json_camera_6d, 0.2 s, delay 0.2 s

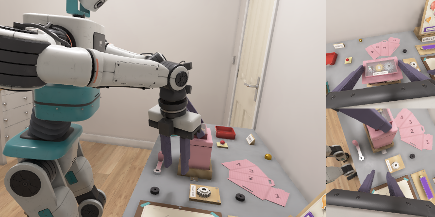R 36 157 662, 6 89 44, 81 22 -55, 44. L 124 63 825, 57 81 11, -13 23 -97, 128. Base. Camera 396, 8 -97 -24
{"right": {"position": [0.036, 0.157, 0.662], "rotation": [0.589, -0.393, 0.706, 0.805, 0.215, -0.552], "gripper": 0.044}, "left": {"position": [0.124, 0.063, 0.825], "rotation": [0.811, -0.536, -0.235, -0.130, 0.227, -0.965], "gripper": 0.128}, "base": [0.000, 0.000, 0.000]}

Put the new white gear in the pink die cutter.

{"right": {"position": [0.099, 0.159, 0.663], "rotation": [0.530, -0.656, 0.538, 0.811, 0.206, -0.548], "gripper": 0.064}, "left": {"position": [0.124, 0.065, 0.826], "rotation": [0.811, -0.536, -0.235, -0.131, 0.226, -0.965], "gripper": 0.128}, "base": [0.000, 0.000, 0.000]}
